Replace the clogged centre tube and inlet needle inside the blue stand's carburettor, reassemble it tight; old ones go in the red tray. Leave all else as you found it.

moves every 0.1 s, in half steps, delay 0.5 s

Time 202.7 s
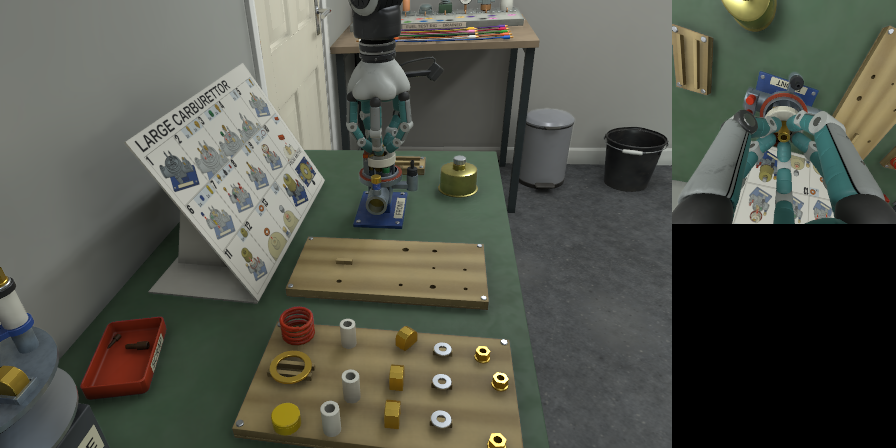C532 R513590464500600500434500425021t500481646i518494647m511515647r489515647l482494647e579480401

hold
R503498499502502501500i498501500m499498500r501498500l502500500
R503500499502504501500t500504501i495502500m497496500r503495500l505501500
R501500498500506500500m497496500
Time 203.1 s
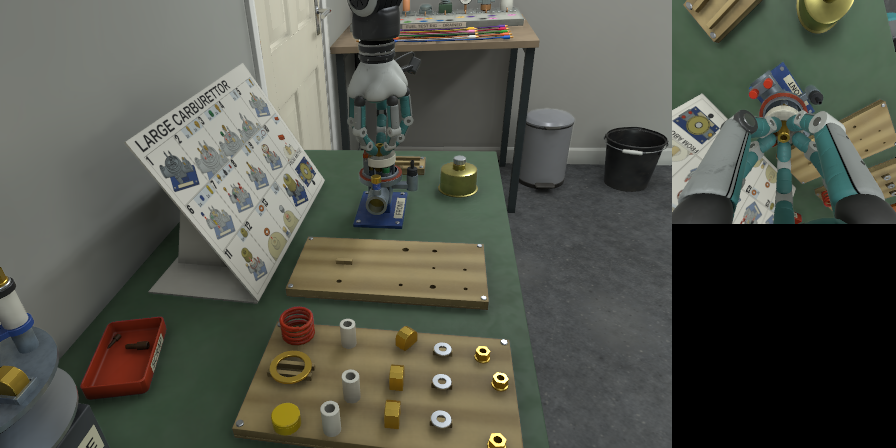C532 R513590464500600500485500401021t500481646i518494647m511515647r489515647l482494647e578481401

R501500498500508500500t500505501i495502500m497495500r504495500l505502500
R503498499500514500500t500506500i495502500m497495500r501499500l505502500
R503498499500524500500t500501499i495502499m499499499r500500499l501501499
R503500499500542500500t500506496i493502495m495494495r505492494l508503495
R503500499500560500500t500510494i488504492m492488491r510486491l514504491
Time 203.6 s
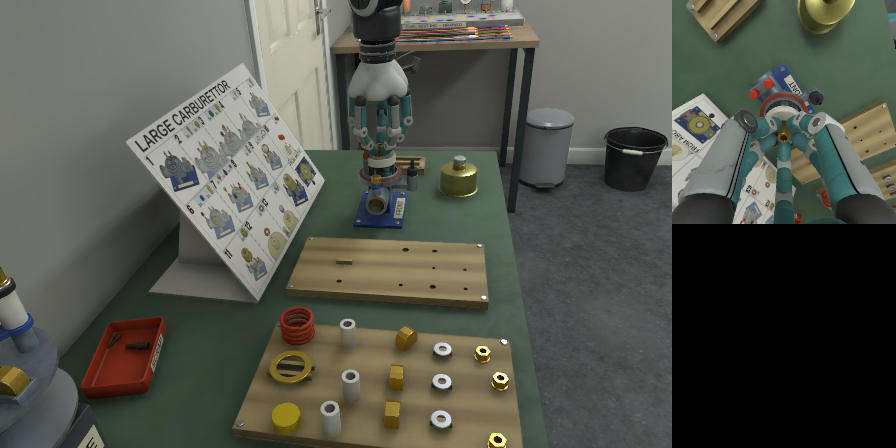C532 R513590464500600500483500401018t500482646i517495647m510514647r490513647l484495647e579480401

R503498499500580500500t500511494i487504491m491487491r510485490l515504491
R503498499500596500500t500511494i486505491m490487491r510484490l516505490
R502498501500602500500t500512493i485506490m489486489r511483488l518505489
R502496501500602500500t500513493i484507490m489485489l519505488
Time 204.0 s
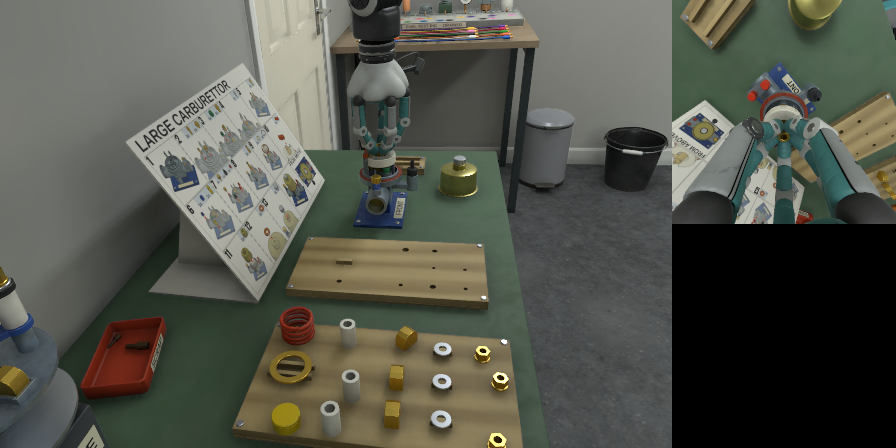C532 R513590464500600500472500404012t500486648i513496648m508511648r492512648l487496648e579480401

R503498499500602500500i484507489
R503498499500604500500
R504498500500604500500
R504498500500604500500
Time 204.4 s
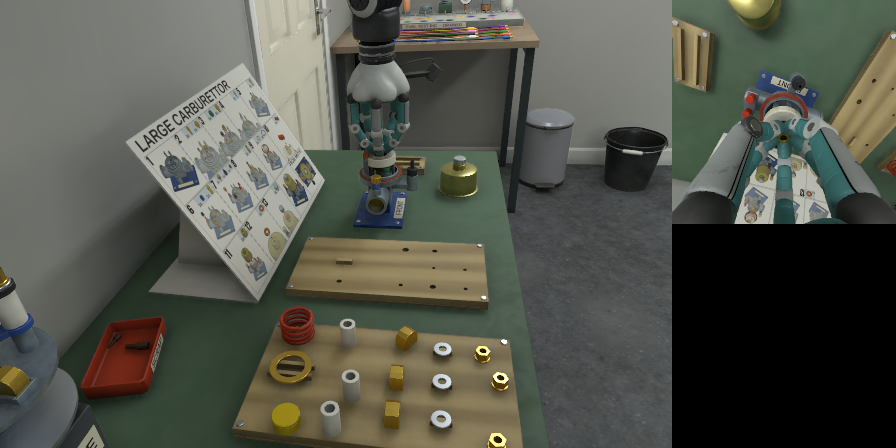C532 R513590464500600500424500435009t500487647i511496646m507510646r493511647l488496647e578481401

R503498499500604500500
R503498499500602500500
R504498500500602500500
R504498500500604500500i484508489m488485488r510482488
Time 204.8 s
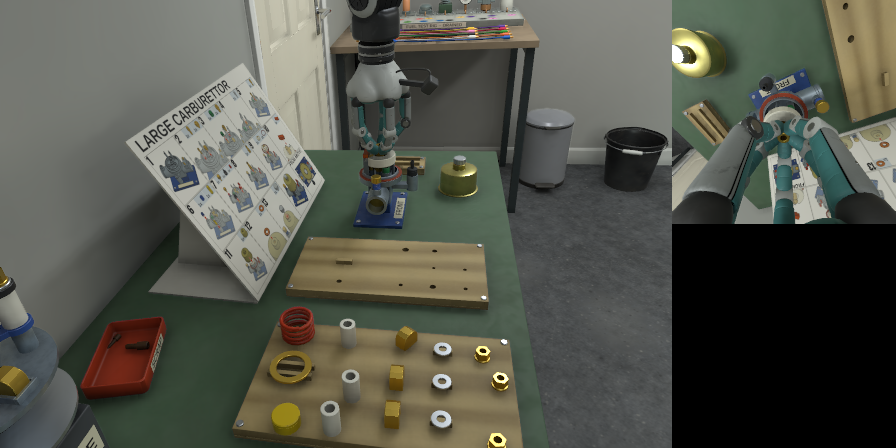C532 R512590464500600500400500508009t500488647i511496646m507510646r493511647l488496646e578481401

R504498500500604500500
R504498500500602500500
R503498499500602500500
R503498499500604500500
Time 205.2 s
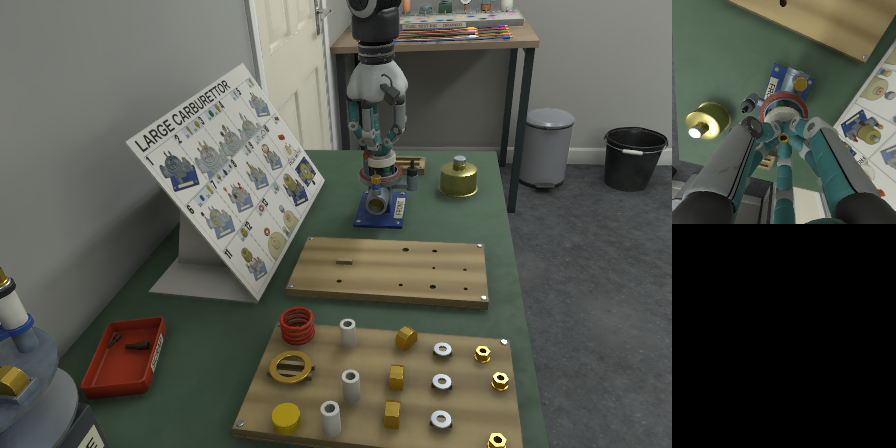C532 R512590464500600500435500576009t500488647i511496646m507510647r493511647l488496646e578481401

R503498499500604500500
R503498499500604500500
R503498499500602500500
R503498499500602500500
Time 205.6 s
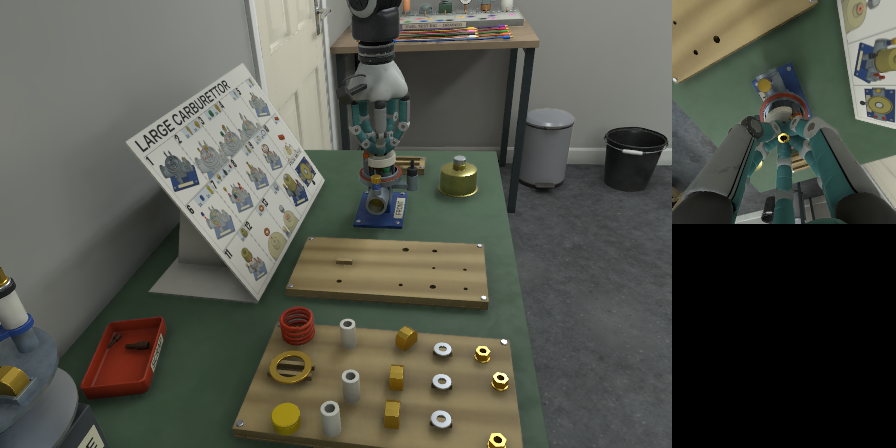C532 R512590464500600500508500600009t500487647i512496646m507510647r493511647l488496646e578481401

R503498499500604500500
R503498499502604501500
R503498499502602501500
R503498499500596500500
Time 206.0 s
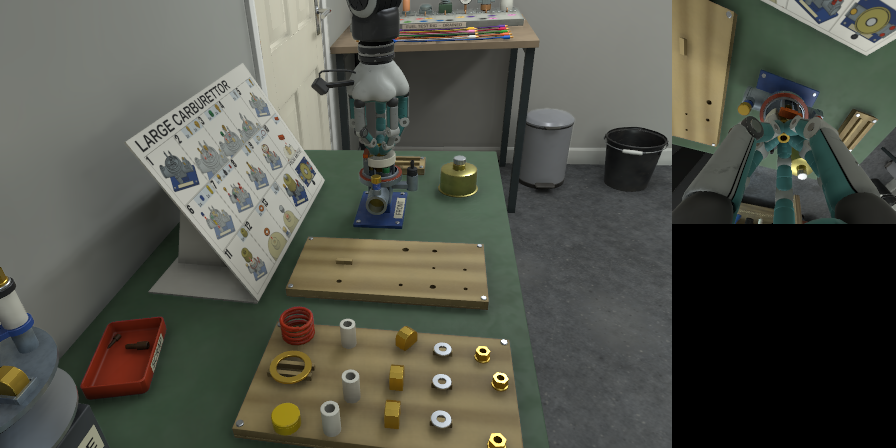C532 R512590464500600500577500564009t500487647i511496646m507510646r493511647l488496646e578481401

R503498499500560500500
R503498499500520500500
Rt500511493i488508491m490488490r508484489l516504490
Rt500509495i490507494m491490493r506486492l513504493
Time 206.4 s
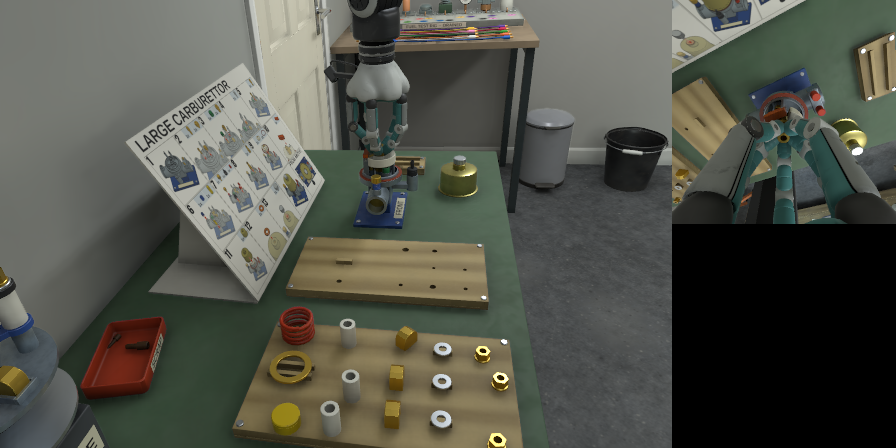C532 R513590464500600500600500491009t500487647i511496646m507510646r493511647l488496646e578481401

R503496499t500507496i493505495m493493494r505489494l510503494
R503496499500498500500t500503499i497501498m498497498r502497498l504501498
R503494499500496500500t500501500i500499500m501500500r501501500l500501500
R501494498500494500500t500500499i500499500
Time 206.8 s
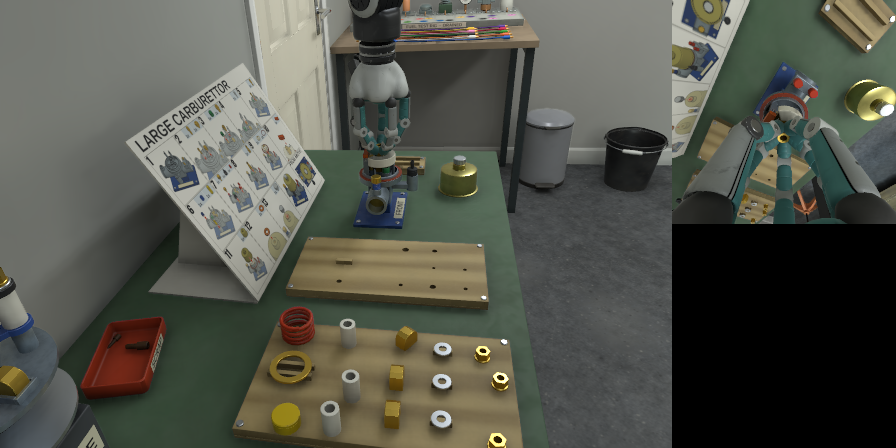C532 R513590464500600500585500448009t500487647i511496646m507510646r493511647l488496646e579481401

R501496498500494500500t500500499i500500499r500501499l500501499
R503496499500486500500t500499499i501500499m501500499l499500499
R503496499500474500500t500497499i503499499m502502499r498502499l497499499
R503496499500458500500t500495499i505498500m504504499r497504500l495499499
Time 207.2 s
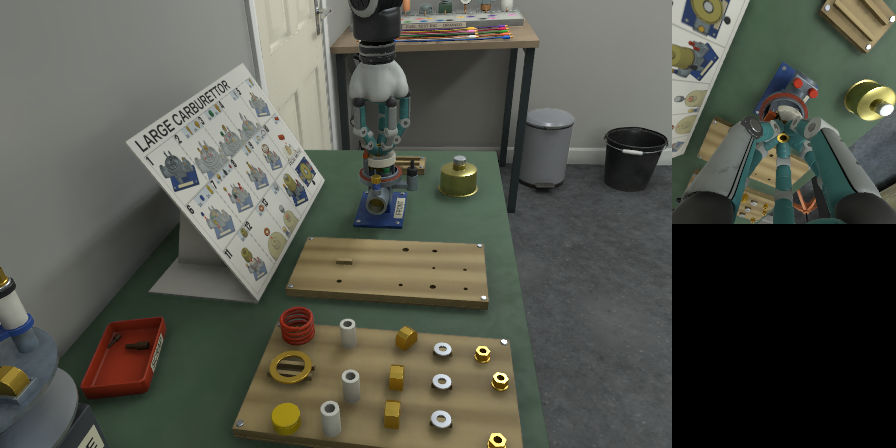C532 R513590464500600500586500448010t500486647i512497646m506511647r492510647l487495647e579481401

R501498498500440500500t500496500i504499501m503504500
R501498498500420500500t500499500m502502501l498500500
R503498499500406500500
R502498501500398500500
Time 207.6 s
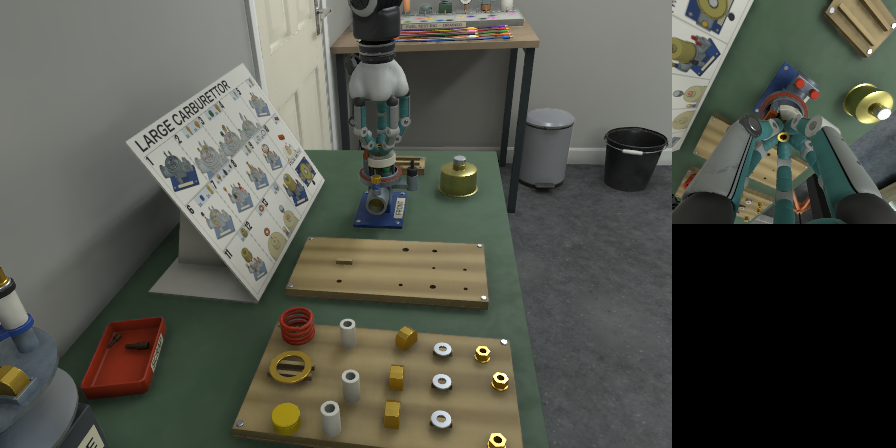C532 R513590464500600500589500454013t500485647i513496646m508512647r492512647l486495647e579481401

R502498501499396502500r500499500
R503500499499398502500
R503498499500398500500
R501498498500396500500
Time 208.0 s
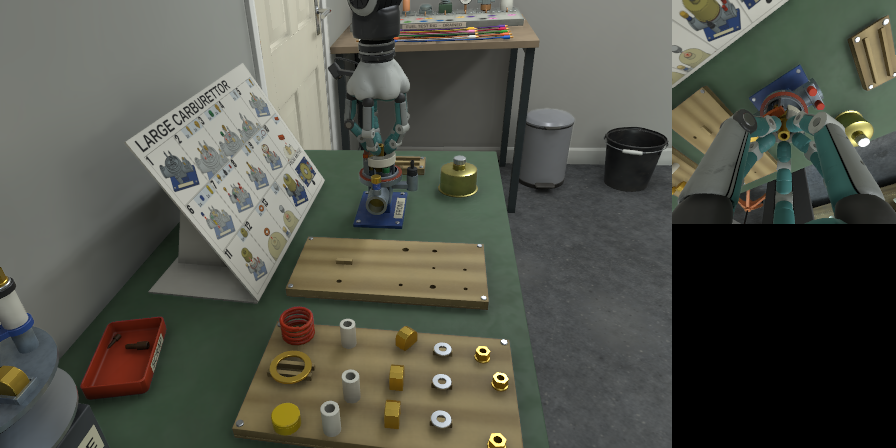C532 R513590464500600500600500498022t500480646i518494646m511515646r489516647l482494646e578481401

R501498498500396500500
R503498499500398500500
R503498499500398500500
R502498501500396500500
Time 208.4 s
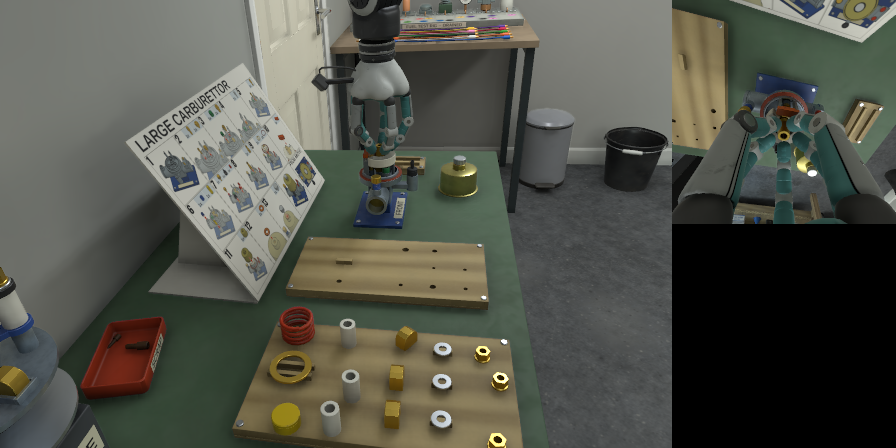C532 R513590464500600500573500568022t500481646i518494647m511515647r489515647l482494646e579481401

R502498501500396500500
R503498499500398500500
R503498499500398500500
R501498498500396500500
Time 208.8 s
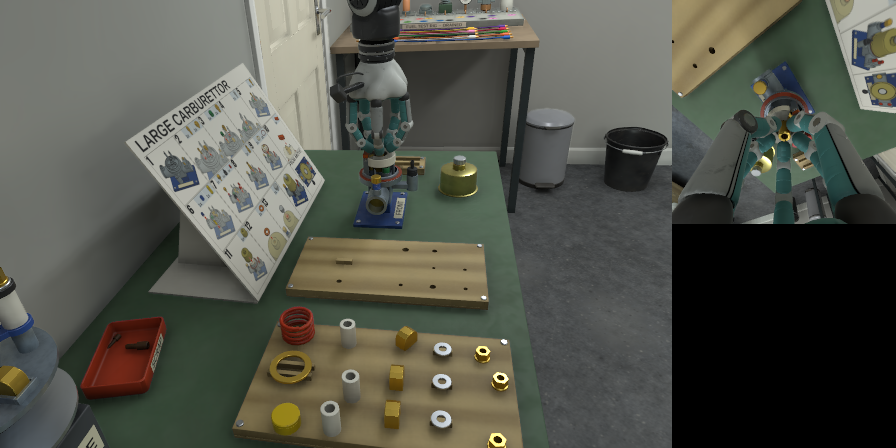C532 R513590464501600500503500600022t500481646i518494647m511515647r489515647l482494646e579480401

R501498498500396500500
R503498499500398500500
R503498499500398500500
R503498499500396500500
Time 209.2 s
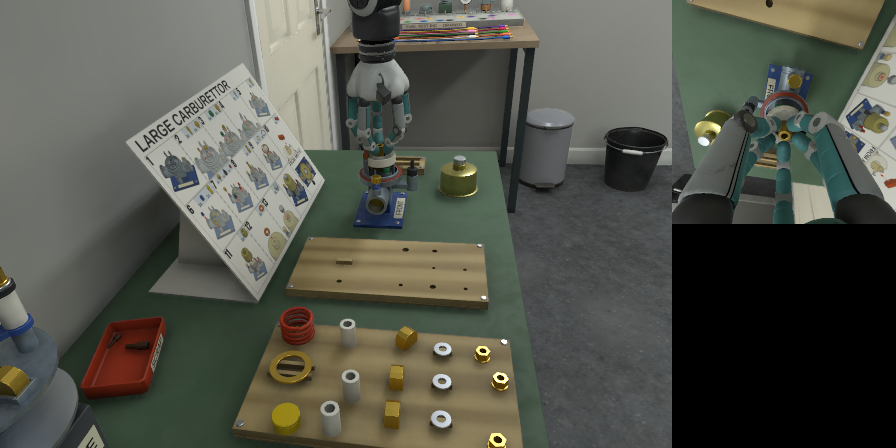C532 R513590464500600500431500573022t500481646i518494647m511515647r489515647l482494646e579480401

R503498499500396500500
R503498499500398500500
R501498498500398500500
R501498498500396500500
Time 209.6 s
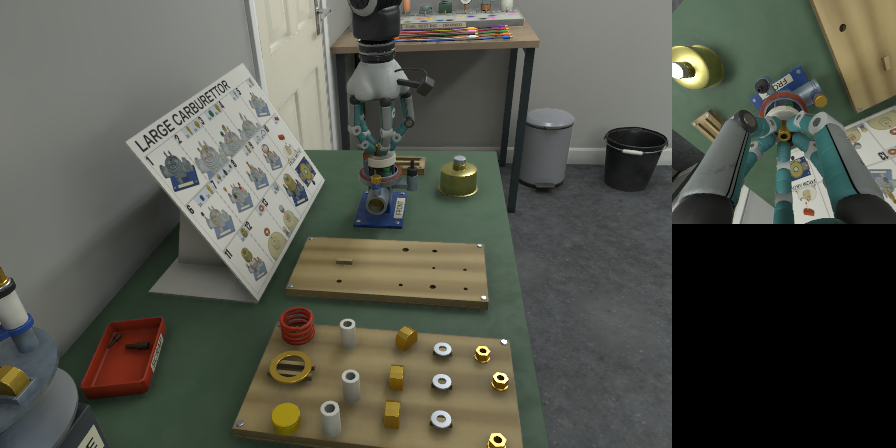C532 R513590464500600500400500503022t500481646i518494647m511515647r489515647l482494646e579480401

R503500499500404500500
R502498501500442500500
R502498501500480500500
hold
